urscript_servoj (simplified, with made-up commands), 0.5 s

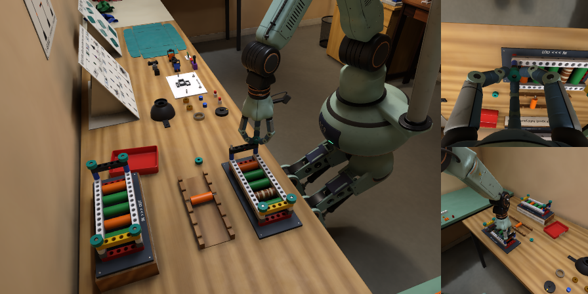R joints -20 13 117 -6 40 -42, 374 140 104, 0 0 -100, 40 92 0, 19, tips 0 -18 146, 15 9 146, -14 9 146. Torso joints 151. Base. Camera 647 838 683, -17 -75 -64, -97 25 -3
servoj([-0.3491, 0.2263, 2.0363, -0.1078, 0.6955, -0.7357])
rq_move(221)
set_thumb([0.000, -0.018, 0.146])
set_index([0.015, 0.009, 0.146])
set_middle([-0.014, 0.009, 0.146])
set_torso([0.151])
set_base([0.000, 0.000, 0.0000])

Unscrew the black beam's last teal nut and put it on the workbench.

servoj([-0.3485, 0.2239, 2.0364, -0.1067, 0.6969, -1.8839])
rq_move(248)
set_thumb([0.000, -0.002, 0.139])
set_index([-0.002, -0.003, 0.135])
set_middle([0.004, -0.002, 0.135])
set_base([0.000, 0.000, -0.0001])
